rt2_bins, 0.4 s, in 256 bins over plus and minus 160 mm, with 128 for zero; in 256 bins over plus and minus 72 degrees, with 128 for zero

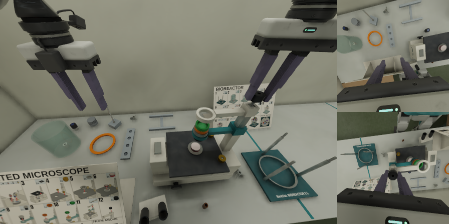R 426 -236 1188, 0 0 -100, 14 99 0, 32. L 413 247 1149, 0 1 -100, 7 -100 -1, 55. Base. Head 2 42. Camera 153 3 1364, 74 3 -67, 4 -100 0

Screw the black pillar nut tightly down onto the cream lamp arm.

0 128 129 122 128 128 128 206 128 128 128 128 128 128 145 128 128 128 128 128
